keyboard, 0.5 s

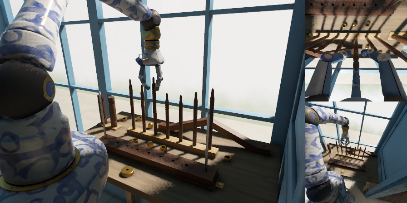R -5 228 814, 0 100 0, -48 0 88, 29, tips 0 -23 147, 19 11 146, -19 11 146. Base. Camera 473, -1 34 94, 100 4 0

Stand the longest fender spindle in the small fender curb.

> f8 x2 thumb 0 3 0 index -3 -2 0 middle 2 -2 0
